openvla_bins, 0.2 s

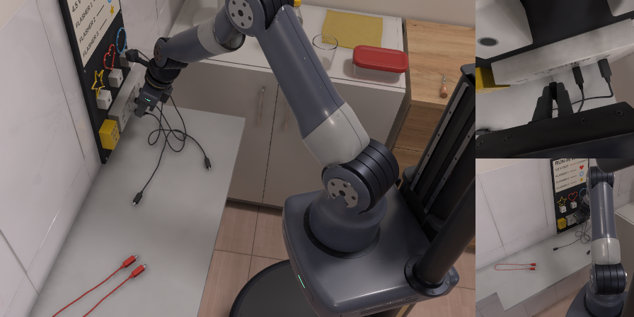R -255 -128 1287, -47 51 72, 18 -74 64, 11. Base. Camera 990, 4 -65 -76

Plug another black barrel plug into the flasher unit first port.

124 127 128 128 128 128 0 128 128 128
